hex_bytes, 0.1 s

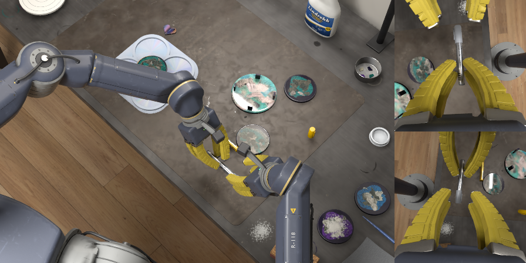R 83 1513 693, -43 80 43, 71 0 71, 41. L 24 1554 752, 36 86 -37, -71 0 -70, 12. Camera 1634, -2 88 47, 100 2 0

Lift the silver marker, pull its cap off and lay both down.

8048048847EF800817A3C800800800800800800EF3
